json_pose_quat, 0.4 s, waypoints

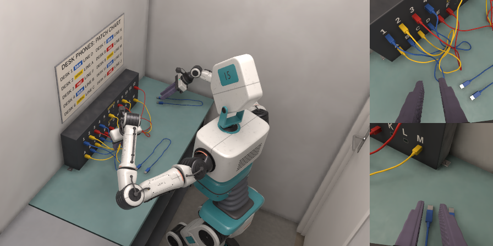R 670 -209 61, 47 49 -73, 72 -70 0, 28. L 396 347 214, 40 -9 -91, -20 -98 1, 28. Camera -560 1135 1472, 46 -59 -66, -72 -68 12
{"right": {"position": [0.670, -0.209, 0.061], "rotation": [0.144, -0.858, -0.361, -0.336], "gripper": 0.028}, "left": {"position": [0.396, 0.347, 0.214], "rotation": [0.024, 0.973, -0.100, 0.207], "gripper": 0.028}}

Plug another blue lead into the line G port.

{"right": {"position": [0.671, -0.209, 0.017], "rotation": [0.146, -0.856, -0.365, -0.335]}, "left": {"rotation": [0.023, 0.973, -0.099, 0.206]}}
